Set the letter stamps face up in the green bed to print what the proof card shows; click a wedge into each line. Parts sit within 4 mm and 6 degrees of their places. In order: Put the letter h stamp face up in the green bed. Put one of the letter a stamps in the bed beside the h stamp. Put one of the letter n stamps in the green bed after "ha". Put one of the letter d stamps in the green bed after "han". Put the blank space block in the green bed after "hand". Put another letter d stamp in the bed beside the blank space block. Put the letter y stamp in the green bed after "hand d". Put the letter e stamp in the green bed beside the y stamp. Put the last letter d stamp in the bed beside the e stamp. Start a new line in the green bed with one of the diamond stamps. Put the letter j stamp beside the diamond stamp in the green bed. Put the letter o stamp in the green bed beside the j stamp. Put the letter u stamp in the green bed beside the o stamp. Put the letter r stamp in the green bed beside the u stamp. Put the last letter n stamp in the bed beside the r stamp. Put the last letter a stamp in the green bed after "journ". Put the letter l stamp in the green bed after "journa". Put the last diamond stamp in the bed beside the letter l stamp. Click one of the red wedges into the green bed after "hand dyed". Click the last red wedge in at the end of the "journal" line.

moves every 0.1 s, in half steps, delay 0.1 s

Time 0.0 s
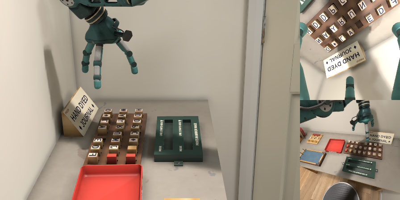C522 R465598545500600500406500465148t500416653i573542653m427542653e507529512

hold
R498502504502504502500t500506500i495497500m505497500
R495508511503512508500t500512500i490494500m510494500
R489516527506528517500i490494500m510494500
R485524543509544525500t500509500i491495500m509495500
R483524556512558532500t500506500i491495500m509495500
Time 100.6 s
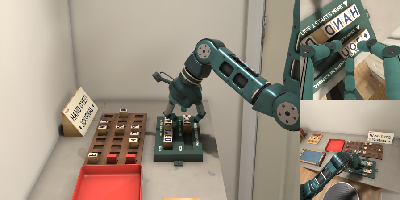C522 R519633548501586551588476540033t500475652i521512652m478513652e579601482

R419494501i501501500
R409498500498500500500
R405500499
R403500499
R403500499500500500500
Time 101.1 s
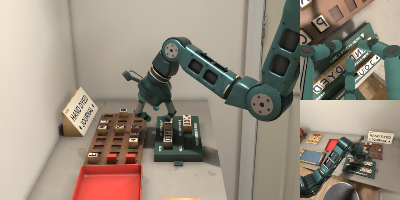C522 R497632548501586550588475540034t500475652i522513652m478513652e565598490

R405500499
R416502498498500500500
R428508500
R448514500
R468518500
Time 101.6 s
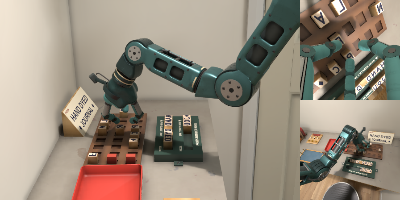C522 R474633548503587550588475540034t500475652i522513652m478513652e548591496

R486512500
R494504499
hold
hold
R502512502
R504522504
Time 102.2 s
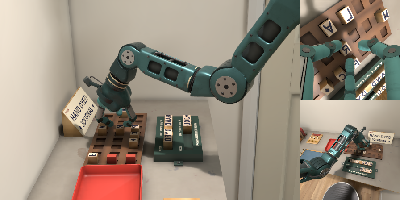C522 R471635548502587550588475540034t500475652i522513652m478513652e545589497

R502522502
R500516500t500502500i498499500m502499500
R500512500t500508500i493496500m506496500
R500508500t500511500i491495500m510494500
Rt500502499i497498499m503498499
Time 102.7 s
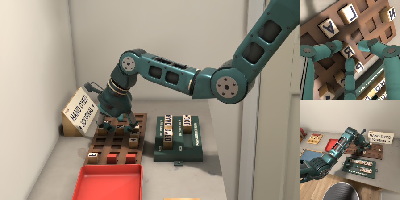C522 R472640548502587550588475540030t500477652i520512652m479512652e545589497

Rt500503497i496498497m506496496
hold
R500498500t500508498i495497498m508495497
R500486500
R502472500
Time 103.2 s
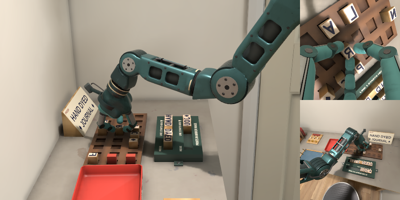C522 R472640549502587550588475540022t500479652i513508650m482511652e545589497

R510458499t500506498
R523452497
R545464493
R564480489
R580494485
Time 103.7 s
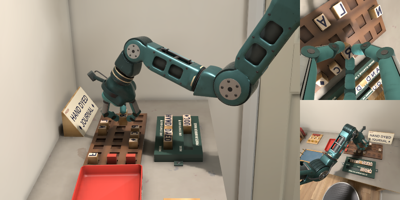C522 R476631548502587550588476540019t500480653i510506649m481511653e548591496

R590498484
R596500485
R594500485
R594500485
R592500486
